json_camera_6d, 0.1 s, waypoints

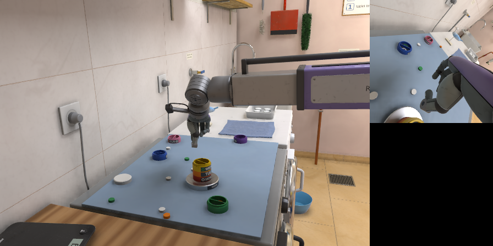R 31 71 986, 4 96 28, -1 -28 96, 13, tips 17 24 104, 17 69 105, 6 36 86, -8 31 78, -18 32 70. Base. Camera 1307, -4 -96 -28
{"arm": {"position": [0.031, 0.071, 0.986], "rotation": [-0.999, 0.040, 0.001, -0.011, -0.279, 0.960], "gripper": 0.013, "thumb": [0.017, 0.024, 0.104], "index": [0.017, 0.069, 0.105], "middle": [0.006, 0.036, 0.086], "ring": [-0.008, 0.031, 0.078], "little": [-0.018, 0.032, 0.070]}, "base": [0.000, 0.000, 0.000]}

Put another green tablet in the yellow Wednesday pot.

{"arm": {"position": [0.024, 0.088, 1.026], "rotation": [-0.999, 0.051, -0.020, -0.033, -0.278, 0.960], "gripper": 0.010, "thumb": [0.017, 0.027, 0.103], "index": [0.018, 0.065, 0.104], "middle": [0.006, 0.036, 0.087], "ring": [-0.008, 0.031, 0.078], "little": [-0.018, 0.032, 0.070]}, "base": [0.001, 0.000, 0.000]}
